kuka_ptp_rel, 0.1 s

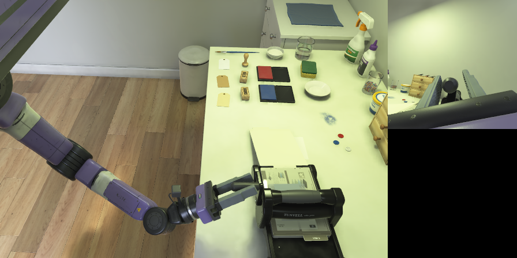R joints 16 19 104 94 -76 50 -136, 309 -596 191, 24 -88 40, -92 -7 38, 46. Torso joints 469. Camera -165 -495 863, 70 6 -71, 8 -100 -1

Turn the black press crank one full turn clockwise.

PTP_REL {A1 0.08, A2 0.01, A3 -0.07, A4 -0.07, A5 0.06, A6 0.05, A7 -0.09}
GRIP(5.8)
